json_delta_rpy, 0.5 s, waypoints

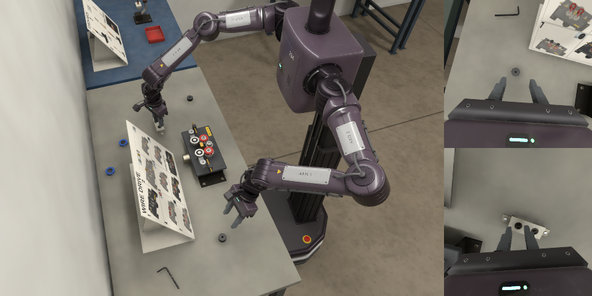R 616 -229 48, 0 0 -100, 54 -84 0, 26. L 407 354 121, 42 11 -90, 25 -97 0, 50. Base. Camera 551 924 1224, -12 -62 -77, -98 20 0

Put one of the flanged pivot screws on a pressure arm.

{"right": {"position": {"x": 1.4, "y": -0.5, "z": -17.7}, "rotation": {"roll": -0.1, "pitch": -0.1, "yaw": 0.0}}, "left": {"position": {"x": 0.1, "y": -0.1, "z": -0.1}}}
